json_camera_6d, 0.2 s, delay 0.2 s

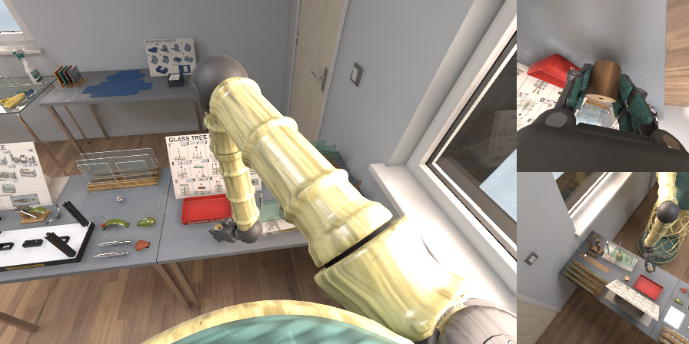R -158 238 969, -56 20 80, -61 56 -57, 45. Base. Head -23 45. Camera 894, 0 -71 -71
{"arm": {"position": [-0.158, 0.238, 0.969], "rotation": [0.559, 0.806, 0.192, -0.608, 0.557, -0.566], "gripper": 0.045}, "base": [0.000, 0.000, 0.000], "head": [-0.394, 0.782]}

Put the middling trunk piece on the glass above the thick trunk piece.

{"arm": {"position": [-0.125, 0.167, 0.917], "rotation": [0.579, 0.798, 0.165, -0.581, 0.546, -0.603], "gripper": 0.035}, "base": [0.000, 0.000, 0.000], "head": [-0.392, 0.782]}
